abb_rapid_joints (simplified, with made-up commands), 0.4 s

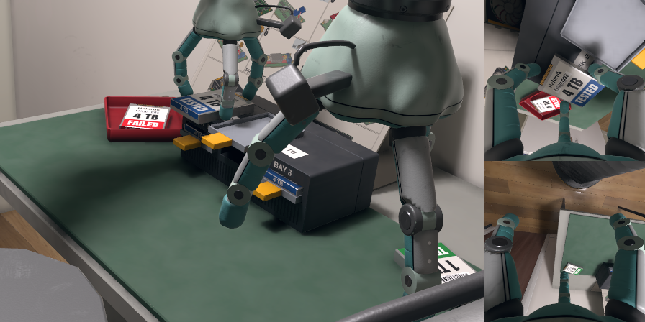R joints 104 6 -73 102 -121 133 141, 381 40 216, 0 0 -100, 0 100 0, 142, tips 0 -82 147, 71 41 147, -71 41 147. L joints -36 123 11 78 -80 83 -126, 453 569 110, 0 0 -100, -14 -99 0, 84, tips 0 50 147, 43 -24 146, -43 -25 147. Torso joints 305. Camera 168 -309 448, 31 85 -43, 95 -31 9
T_ROB_R: MoveAbsJ [103.6,6.5,-72.8,102.0,-121.2,132.6,141.2], v10, fine, tool0;
T_ROB_R: g_MoveTo 142.1;
T_ROB_R: Set_thumb [0.0,-81.8,146.7];
T_ROB_R: Set_index [70.7,40.8,146.7];
T_ROB_R: Set_middle [-70.7,40.8,146.7];
T_ROB_L: MoveAbsJ [-35.7,123.1,11.2,77.8,-80.2,82.9,-126.4], v10, fine, tool0;
T_ROB_L: g_MoveTo 83.8;
T_ROB_L: Set_thumb [0.0,50.2,146.5];
T_ROB_L: Set_index [43.4,-24.5,146.1];
T_ROB_L: Set_middle [-43.3,-24.7,146.5];
Set_torso [304.8];

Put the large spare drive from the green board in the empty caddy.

T_ROB_L: MoveAbsJ [-35.7,122.1,12.5,78.3,-82.1,83.9,-125.8], v20, fine, tool0;
T_ROB_L: g_MoveTo 82.2;
T_ROB_L: Set_thumb [0.0,47.9,146.5];
T_ROB_L: Set_index [41.0,-23.5,146.1];
T_ROB_L: Set_middle [-41.5,-23.8,146.5];
